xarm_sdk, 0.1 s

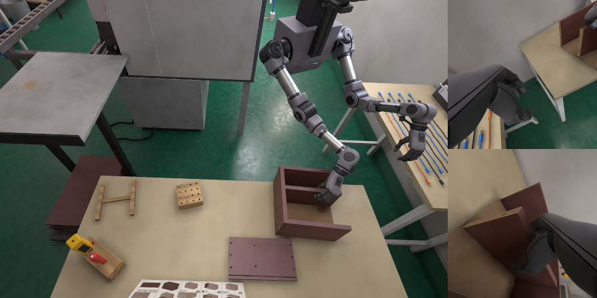R 681 -245 883, -24 -44 -87, 88 -47 0, 42, tips 15 18 124, 23 75 126, 5 75 125, -13 76 122, -34 76 109. L 675 203 977, -6 -14 -99, -92 39 0, 36, tips 15 -21 124, 23 -72 125, 5 -72 125, -13 -73 121, -34 -74 109. Base. Camera 936 -885 1855, -55 26 -79, 39 92 3
right.set_servo_cartesian([681.1, -245.3, 883.2, -180.0, 29.9, 61.7])
right.set_gripper_position(370)
right.move_thumb(15.3, 18.2, 124.1)
right.move_index(23.0, 74.9, 125.8)
right.move_middle(5.0, 75.0, 125.2)
right.move_ring(-13.3, 75.6, 121.7)
right.move_little(-34.2, 76.4, 109.2)
left.set_servo_cartesian([675.0, 202.9, 977.4, -180.0, -8.9, -113.1])
left.set_gripper_position(320)
left.move_thumb(14.6, -21.1, 124.2)
left.move_index(22.8, -72.2, 125.1)
left.move_middle(5.0, -72.2, 125.0)
left.move_ring(-13.1, -72.6, 121.5)
left.move_little(-33.6, -73.5, 109.4)
base.move(0.0, 0.0, 0.0)

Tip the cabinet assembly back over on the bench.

right.set_servo_cartesian([681.1, -246.2, 882.4, -180.0, 29.9, 61.7])
right.set_gripper_position(372)
right.move_thumb(15.2, 17.7, 124.2)
right.move_index(23.1, 75.1, 125.8)
right.move_middle(5.0, 74.0, 124.8)
right.move_ring(-13.8, 75.4, 121.7)
right.move_little(-34.2, 76.5, 109.2)
left.set_servo_cartesian([675.2, 202.9, 977.5, -179.9, -8.9, -113.1])
left.set_gripper_position(324)
left.move_thumb(15.2, -21.4, 123.9)
left.move_index(22.9, -72.7, 125.1)
left.move_middle(5.0, -72.1, 124.9)
left.move_ring(-12.8, -73.1, 121.5)
left.move_little(-34.1, -74.2, 108.9)
base.move(0.0, -0.3, 0.0)
